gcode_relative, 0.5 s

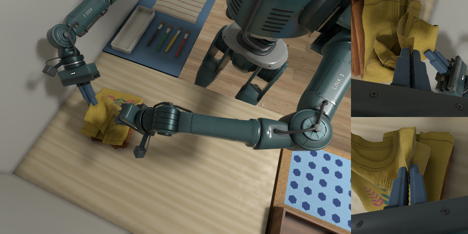R 616 -248 136, 31 61 -73, 70 -67 -26, 5. L 597 -113 162, 32 -70 -64, 26 -58 77, 3. Base. Camera 631 146 684, -29 -25 -93, -68 74 1

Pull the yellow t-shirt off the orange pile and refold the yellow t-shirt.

T1 G91 G1 X1.0 Y-8.8 Z1.8 A3.7 B1.6 C-6.7 S6.8
T2 G91 G1 X-0.7 Y-1.7 Z0.7 A-1.2 B-0.8 C0.0 S0.0
